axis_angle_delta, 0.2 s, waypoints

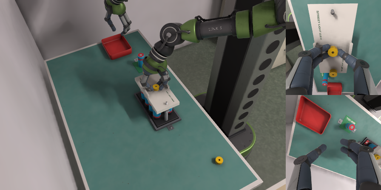R 363 -285 904, 0 0 -100, -58 82 0, 35, tips 0 -26 145, 12 26 146, -12 26 146. L 347 33 831, -1 0 -100, 100 -10 -1, 16, tips 0 18 145, 12 -16 146, -12 -15 146. Base. Camera 635 618 1557, -24 -60 -76, -90 43 -6

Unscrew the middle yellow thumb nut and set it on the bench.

right position: 0.0 0.0 0.0; rotation: 0.14 -0.99 0.00 0.1; gripper: 3.5; thumb: 0.0 0.0 0.0; index: 0.0 0.0 0.0; middle: 0.0 0.0 0.0
left position: 0.1 0.1 0.0; rotation: 0.01 -0.02 1.00 36.0; gripper: 0.1; thumb: 0.0 -1.5 -0.6; index: 0.0 0.9 -0.3; middle: 0.0 1.0 -0.4
base: 0.0 0.0 0.0
